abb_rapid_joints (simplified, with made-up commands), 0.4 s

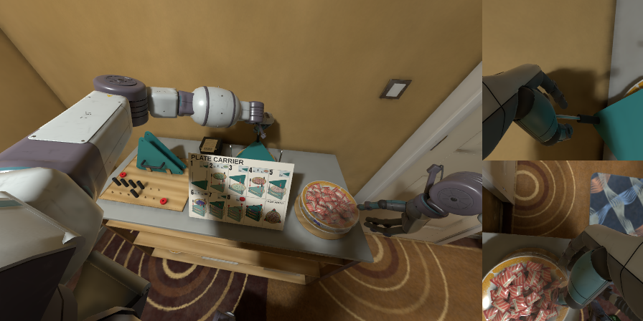R joints 80 73 -86 120 81 -73 152, 534 -293 158, 18 68 -71, -18 -69 -70, 48, tips 21 24 153, 30 92 154, 6 93 155. L joints 95 41 -105 88 33 -47 36, 873 222 178, 35 41 -84, -84 53 -9, 17, tips 21 -32 153, 30 -84 154, 9 -56 79. Torso joints 557. Base. Head 22 46. Camera 119 30 708, 65 26 -72, 37 -93 0
T_ROB_R: MoveAbsJ [80.0,73.0,-86.3,120.3,80.8,-72.9,152.3], v10, fine, tool0;
T_ROB_R: g_MoveTo 48.2;
T_ROB_R: Set_thumb [21.2,23.8,153.5];
T_ROB_R: Set_index [29.8,92.5,154.5];
T_ROB_R: Set_middle [5.9,92.5,154.5];
T_ROB_L: MoveAbsJ [95.5,40.6,-104.9,87.8,33.2,-46.9,35.5], v10, fine, tool0;
T_ROB_L: g_MoveTo 17.3;
T_ROB_L: Set_thumb [21.1,-32.1,153.0];
T_ROB_L: Set_index [29.7,-83.6,154.4];
T_ROB_L: Set_middle [8.8,-56.0,78.9];
Set_torso [556.5];
Set_base [0.0,0.0,0.0];
Set_head [22.0,45.7];

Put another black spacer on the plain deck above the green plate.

T_ROB_R: MoveAbsJ [79.9,72.9,-86.3,120.4,80.7,-72.9,152.4], v10, fine, tool0;
T_ROB_R: g_MoveTo 48.4;
T_ROB_R: Set_thumb [21.3,23.6,153.5];
T_ROB_L: MoveAbsJ [101.5,45.8,-104.5,95.0,39.5,-51.0,31.7], v300, fine, tool0;
T_ROB_L: g_MoveTo 17.1;
T_ROB_L: Set_thumb [21.0,-32.5,152.8];
T_ROB_L: Set_index [29.5,-83.4,154.3];
Set_base [0.1,-0.2,0.0];
